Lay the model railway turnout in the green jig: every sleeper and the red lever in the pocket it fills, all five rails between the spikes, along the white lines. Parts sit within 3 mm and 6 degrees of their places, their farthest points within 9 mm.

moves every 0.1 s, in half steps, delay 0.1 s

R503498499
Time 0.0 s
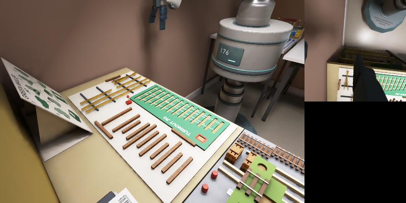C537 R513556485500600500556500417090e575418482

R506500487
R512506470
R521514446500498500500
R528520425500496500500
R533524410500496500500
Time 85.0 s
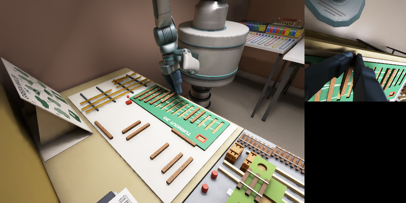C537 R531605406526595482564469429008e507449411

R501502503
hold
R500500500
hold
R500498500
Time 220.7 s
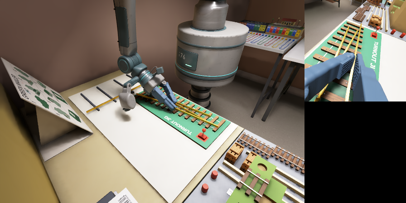C537 R524602376569554453441505420004e489473414

R502502501
hold
R502500501
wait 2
R501498503499500502510
R502498501499500502503
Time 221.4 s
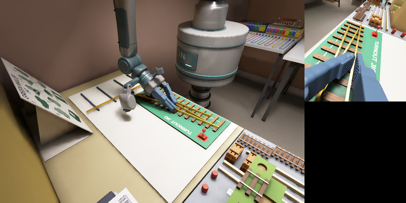C537 R524603376569554453441505420004e489474414

hold
hold
R501498503
hold
hold
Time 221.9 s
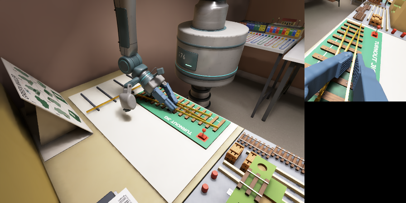C537 R524603376569554452441505420008e489474414

hold
hold
R500496500
R500494500
R500490500
R500486500
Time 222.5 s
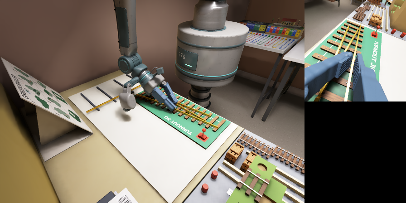C537 R523603376569554452441505420008e489473414

R500478500
R499474502500500500503
R494476506500494500500
R484484512500486500500
R471492518497478501500
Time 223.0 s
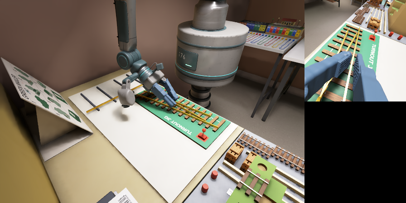C537 R523598376570555453442505419011e491469415

R463494524497472501500
R456496528500466500500
R453498529500462500500
R453498529499462502500
R455498530499464502500
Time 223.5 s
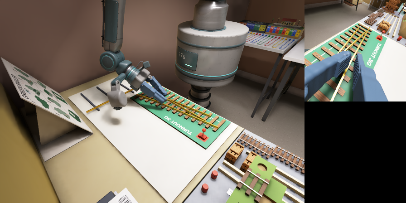C537 R512597381579554472465504406011e488472417

R452498531500464500500
R452498531500464500500
R452498531500462500500
R453498529497462501500
R453498529497464501500
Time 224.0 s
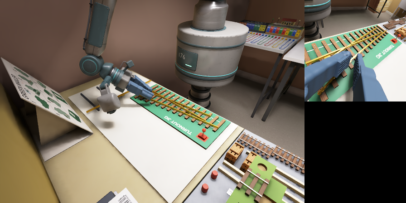C537 R499597389584554499497503400011e486480416

R453498529500464500500
R455498530500462500500
R453498529498462499500
R453496529498464499500
R452498531500464500500
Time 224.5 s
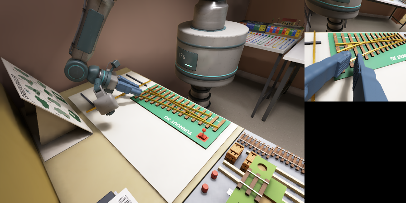C537 R486597396580554526530501405011e485488413

R455498530500464500500
R455500530500462500500
R458502527500466500500
R463504524500470500500
R471506520500476500500
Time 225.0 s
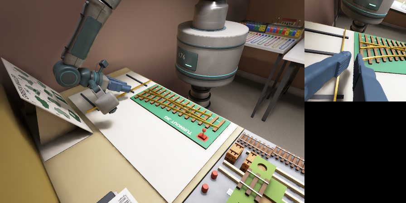C537 R474597404568554550559500419011e486496411

R479506514500482500500
R491504510500490500500
hold
R501498503
hold
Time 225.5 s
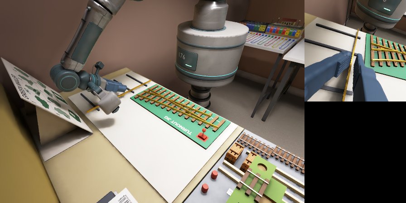C537 R469599407561554558569500428011e486499410

hold
R502504501501500503500
R501510503503500503500
R503518503
R503522503
R501520503
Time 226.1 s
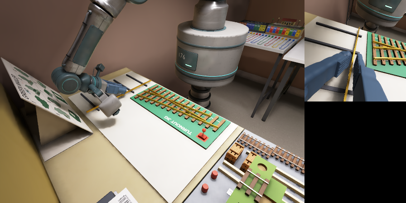C537 R469602407560554559569502428011e486501409

R497514503
R499508504
R501506503
hold
hold
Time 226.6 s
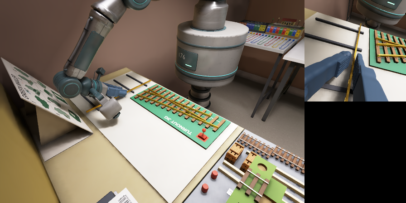C537 R468605407560554559569502428011e486506410

R501498503499500502489
hold
hold
hold
R502498501
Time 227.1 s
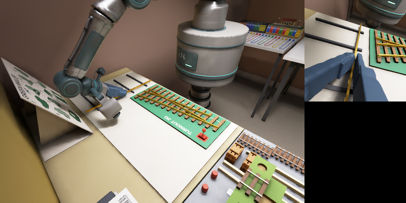C537 R468605407560554559569502428004e486505410

hold
hold
hold
R502478501
R504458501
R513454498500508500500
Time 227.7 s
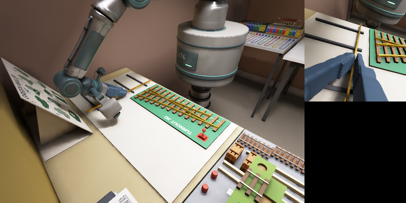C537 R468604407560554559569502428003e486504410

R527466494501518498500
R542478488499528497500
R551486485498534499500
R555490484500536500500
R557496484500536500500
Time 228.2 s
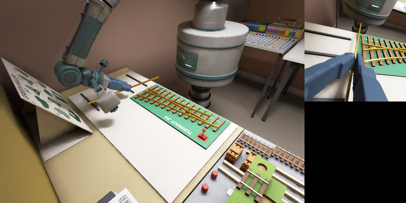C537 R476597405569554547555502417003e486493412

R555498484498538499500
R555498486498538499500
R555496486498538499500
R555496484500536500500
R555496484500536500500
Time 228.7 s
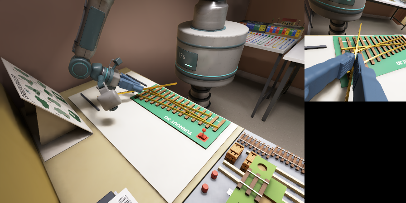C537 R490597401581554522525501403003e485484416

R555498484498538499500
R555498484498538499500
R555498486498536499500
R555498484498536499500
R555498484498538499500
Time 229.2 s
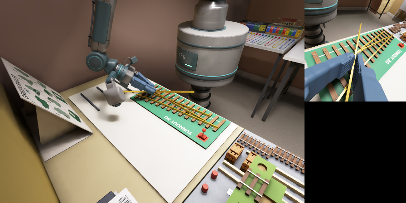C537 R505597397584554494492501400003e485475421

R555496484500536500500
R555496484500536500500
R555498484500536500500
R555498484498538499500
R555498484498536499500
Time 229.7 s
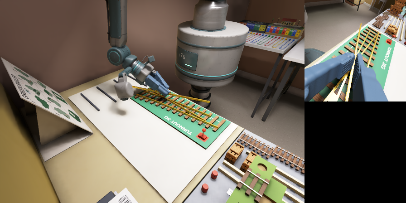C537 R519597392577554466460500409003e486468423

R555498486497536501500
R550498487500534500500
R546500487500530500500
R535502488500522500500
R525504493500516500500
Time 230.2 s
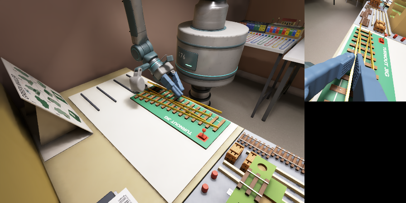C537 R533597389562555444433500425003e487467422

R513502498500510500500
hold
hold
hold
R502506501501498498500
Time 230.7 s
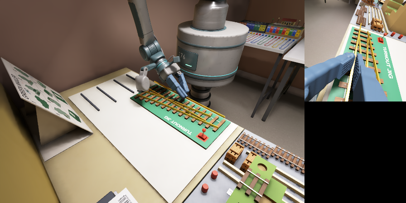C537 R536598388558555439428500431003e487469421

R504514501503498497500
R504516501
R504512501
R501508503
R501504503
